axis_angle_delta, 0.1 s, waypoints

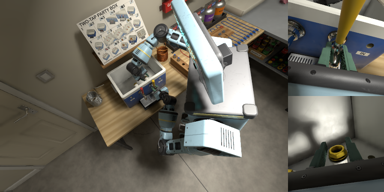R 457 -239 147, -27 -29 -92, -64 -66 40, 42. L 363 -143 163, 68 -64 -36, -68 -73 0, 23. Base. Camera 175 386 1079, 24 -42 -87, -96 -22 -16

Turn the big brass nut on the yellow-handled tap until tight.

right position: 0.3 0.2 -0.1; rotation: 0.72 -0.69 0.00 18.2
left position: -0.1 -0.1 0.0; rotation: -0.35 0.32 -0.88 0.3; gripper: 0.0
base: 0.0 0.0 0.0
